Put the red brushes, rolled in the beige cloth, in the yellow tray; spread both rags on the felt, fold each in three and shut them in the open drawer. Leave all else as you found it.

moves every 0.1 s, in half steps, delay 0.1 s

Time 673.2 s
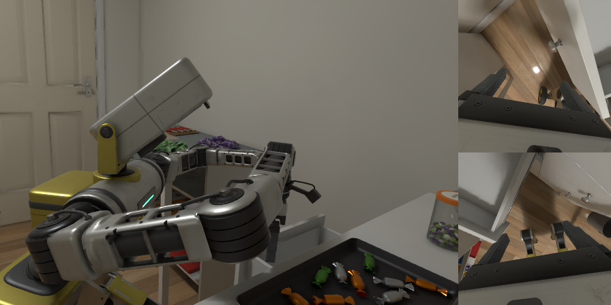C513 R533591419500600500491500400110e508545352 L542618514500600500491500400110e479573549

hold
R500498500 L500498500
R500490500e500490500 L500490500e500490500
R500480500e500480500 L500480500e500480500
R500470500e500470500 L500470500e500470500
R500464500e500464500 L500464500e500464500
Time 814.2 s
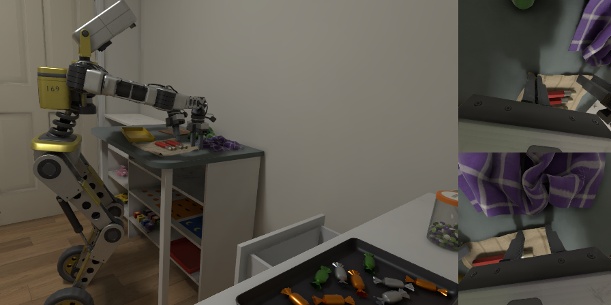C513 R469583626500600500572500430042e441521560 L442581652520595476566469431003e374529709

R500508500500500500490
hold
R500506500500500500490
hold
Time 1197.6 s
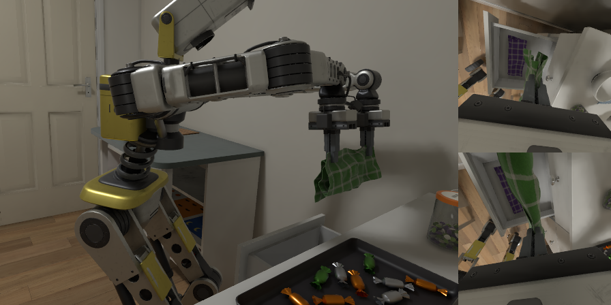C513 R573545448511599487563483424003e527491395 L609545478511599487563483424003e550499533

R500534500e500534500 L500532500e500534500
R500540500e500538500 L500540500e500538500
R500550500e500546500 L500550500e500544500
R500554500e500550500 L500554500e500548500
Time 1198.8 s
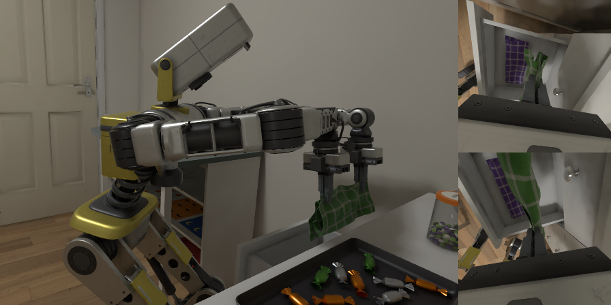C513 R573574448511599487563483424003e528518395 L609574478510599487563483424003e550525533

R500542500e500542500 L500542500e500542500
R500540500e500542500 L500540500e500540500
R500542500e500542500 L500542500e500542500
R500542500e500542500 L500542500e500542500
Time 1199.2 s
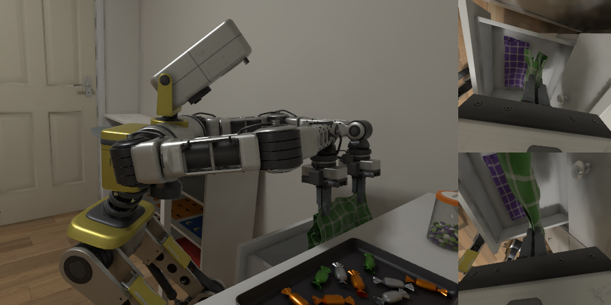C513 R573583448511599487563483424003e528527395 L609583478511599487563483424003e550534533

R500542500e500542500 L500542500e500542500
R500540500e500542500 L500540500e500542500
R500542500e500542500 L500540500e500542500
R500540500e500540500 L500540500e500540500
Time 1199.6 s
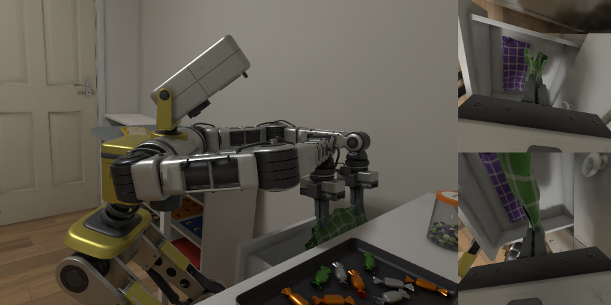C513 R573592448511599487563483424003e528536395 L609592478511599487563483424003e550544533

R498538500e500538500 L500538500e500538500
R498538500e500538500 L500538500e500538500
R500538500e500538500 L500538500e500538500
R500536500e500538500 L500536500e500538500
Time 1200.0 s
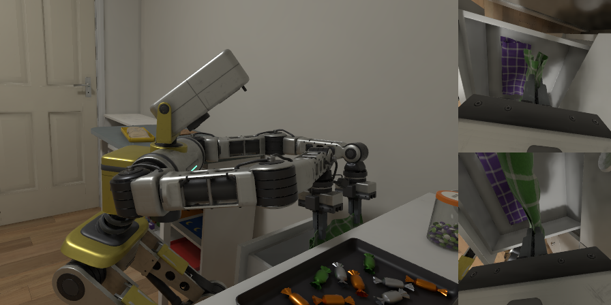C513 R573599448511599486563483424003e528544395 L609599478511599487563483424003e550552533

R500530500e500534500 L500530500e500534498
R500522500e498526502 L500522500e498528498
R500510500e500516502 L500510500
Re500504500
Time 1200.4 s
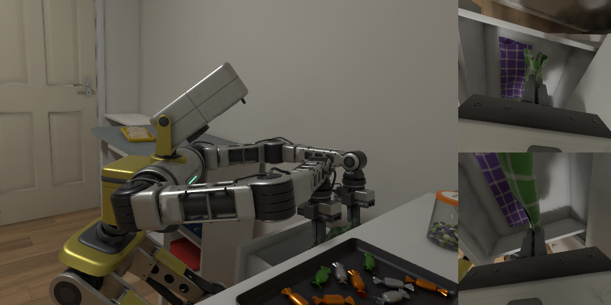C513 R573606448511599487563483424003e527552395 L609606478511599487563483424003e550559533

hold
hold
hold
hold
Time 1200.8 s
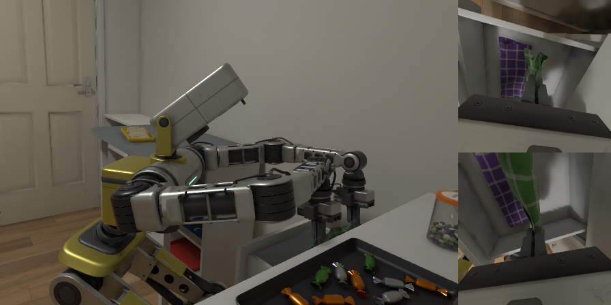C513 R573606448511599487563483424003e527552395 L609606478511599487563483424003e550559533

hold
hold
R510506490493500494500 L510506490493500494500
R521510480486500489500 L521510480486500489500
R526512475485498486500 L526514477485500486500
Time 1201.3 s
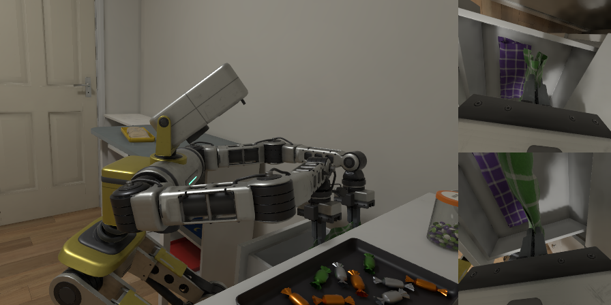C513 R574606447512598485562481424003e527552396 L610606477512598485562481424003e550560534

R526512475485498486500 L526512477483498486500
R524512475483500486500 L524512477483498486500
R524512477483500486500 L524510477483500486500
R526512477483500486500 L526510477483500486500
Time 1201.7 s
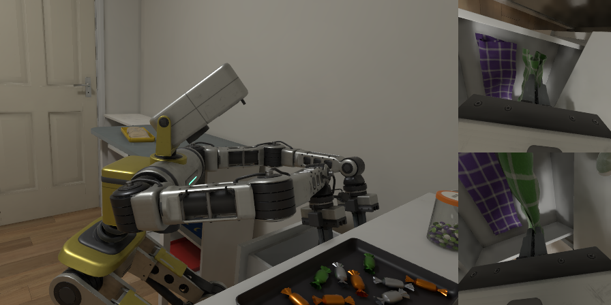C513 R579609442522594473560466428003e528552397 L615609472522594473560466428003e550564535

R526512475485498486500 L526512475483500486500
R527516471485498486500 L527516471483500486500
R528520465483500486500 L528520465485500486500
R530522466483500486500 L531522464483500484500
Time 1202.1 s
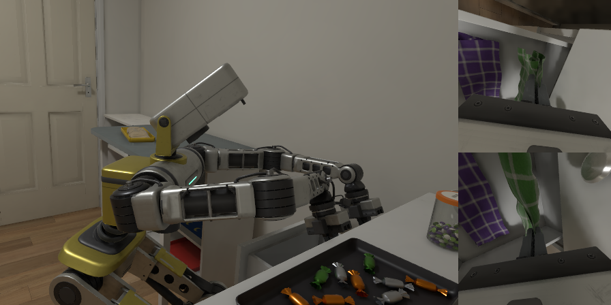C513 R585611437531587463556451433003e528552398 L620611467531587462556451433003e550568536

R531522464483500486500 L531522464483500484500
R529522463483500486500 L530522466483498486500
R528522465483500486500e503510507 L528522465483498486500
R525524469487500487500e503508507 L525524469484500488500
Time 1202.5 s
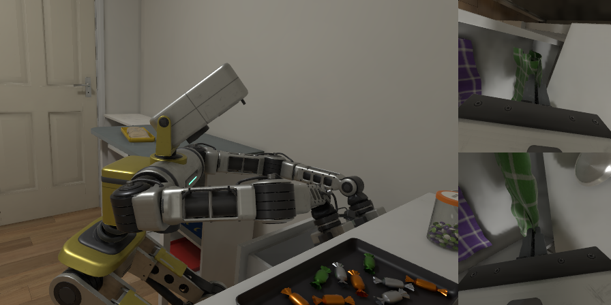C513 R591616429540578452550438440003e529555399 L627616459540578452550438440003e550574532

R523526472488500489500 L523526472488500489500
R520528474490500492500 L522528474490500490500
R519526478490500492500 L519526478490500492500
R511518486 L511518486493500494500
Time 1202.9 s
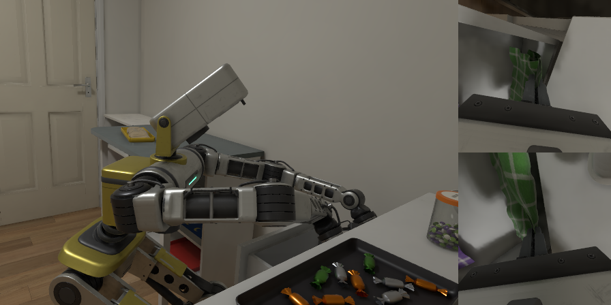C513 R596622423546570445545428447003e529558400 L632622453546570445545428446003e550580528

hold
R500500500
hold
hold
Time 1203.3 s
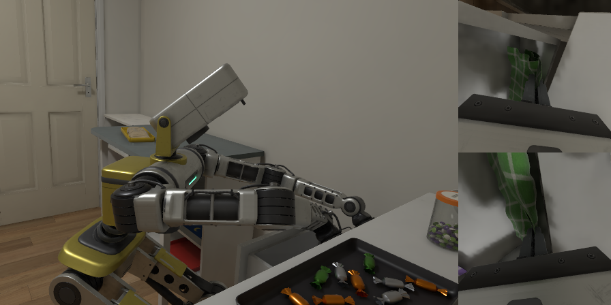C513 R598624421548567443543426449003e530559400 L633624451548567443543426449003e550583526

hold
hold
hold
hold
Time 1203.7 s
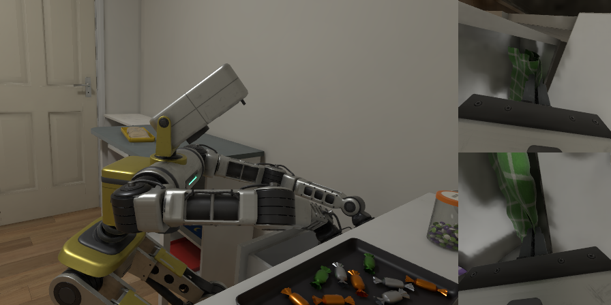C513 R598624421548567443543426449003e530559400 L633624451548567443543426449003e550583526

hold
hold
hold
hold
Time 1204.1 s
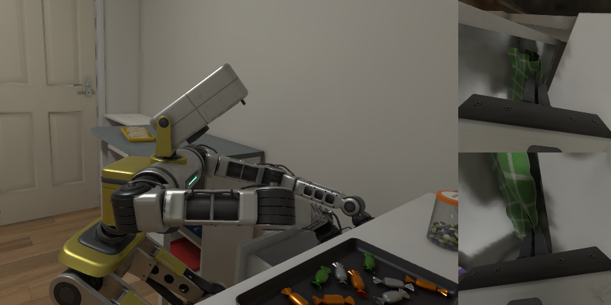C513 R598624421548567443543426449003e530559400 L633624451548567443543426449003e550583526

hold
hold
R500502502 L500502500
R498510508 L501510506502500500500
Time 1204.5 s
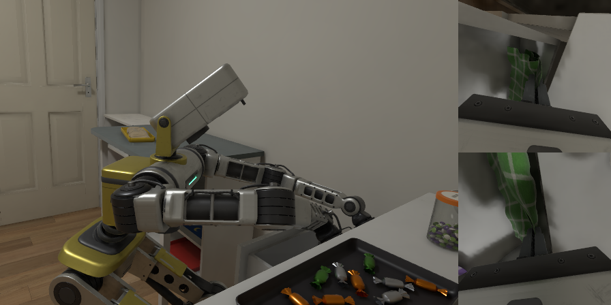C513 R598624421548567443543426449003e530559400 L633624451548567443543426449003e550583526

R495522513502500500500 L497520512503500503500
R490528516505500503500 L492526517505500505500
R487526520507500506500 L487528520505500505500
R485524521508500508500 L483526521507500506500e500496518
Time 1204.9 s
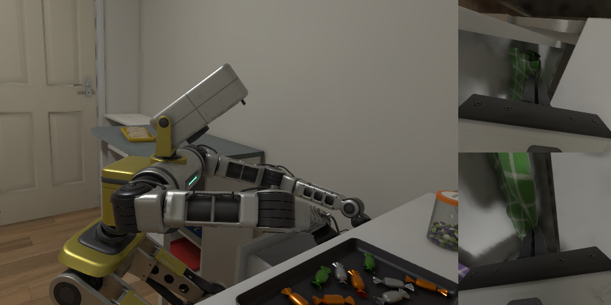C513 R597628423547569444544427447003e530562401 L633627453546569445544428447003e550584527

R484522519508502508500 L483524521508500508500
R484520517508502508500 L484518519508500508500
R484522519508500508500 L484522519510500508500
R483524521510500508500 L483524521512500509500
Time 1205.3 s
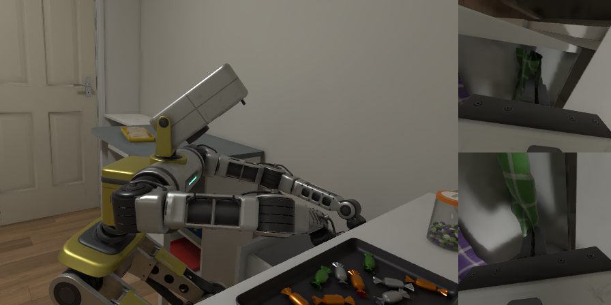C513 R593632427542574448548433443003e530564402 L629632458543574449548433443003e549583530

R481526520512500509500 L483524521512500509500
R483526521514500509500 L483524521512500511500
R483526521514500511500 L483524521512500511500
R484526519512500511500e500510500 L484526519512500511500
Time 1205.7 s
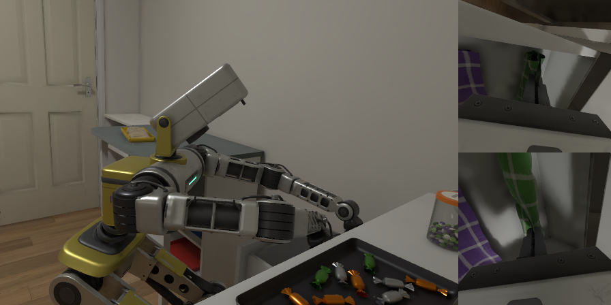C513 R590638432538581455552442437003e530567401 L626638462537581456552442438003e549583531

R486526517512500511500e500508498 L486528517512500511500
R486528517514500511500 L486528515514500511500
R486526517512500511500 L486526515514500511500
R489522514510500508500 L489522514512500509500
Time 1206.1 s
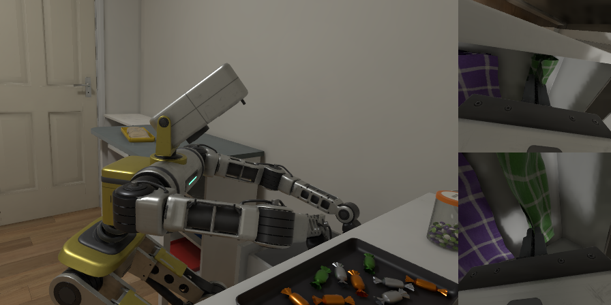C513 R586644436530588463556452432003e530570401 L622644466530588463557452433003e549583530

R492520510510500508500 L492520510510500508500
R494520507510500508500 L492520508508500508500
R494516507509500506500 L492516507509500506500
R495512503 L495512505
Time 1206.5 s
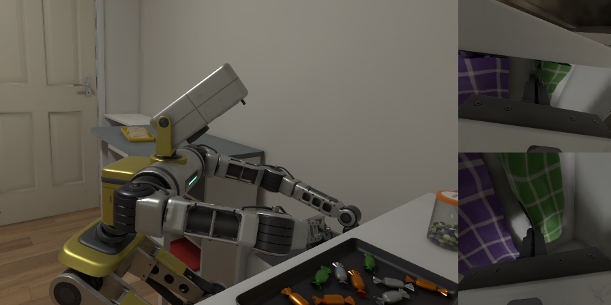C513 R584648438525592470559461429003e530573400 L620648468525592470559461429003e549584526

R498504502 L500504502
R500500500 L500500500500500502500
L500500500
L500500500
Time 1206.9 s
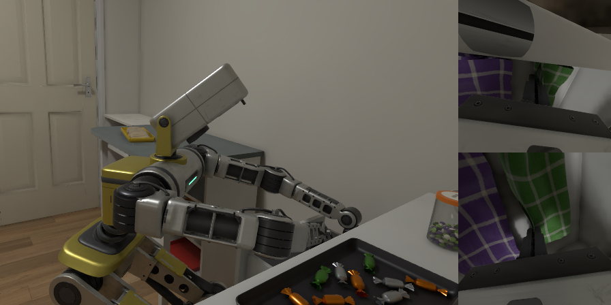C513 R584649439523593472559464428003e530574400 L620649469523593472560464428003e549584525

R500500500502500502500 L500500500502500500500
R500502500507500506500 L500502500507500504500
R498502502512500511500 L500504502512500509500
R498502502513500513500 L499504504514500511500
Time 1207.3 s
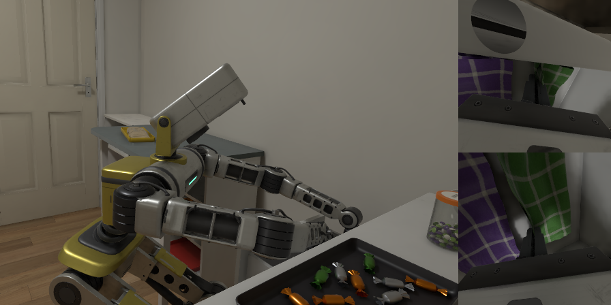C513 R584649439522594473560465428003e530574399 L620649469522594473560465428003e550584523

R497502503513498513507 L497502503514500511507
R495502505514498511500 L495502505514500511500
R494500507514500511509 L495500505514500511509
R494498507514500511500 L494498507512500509500
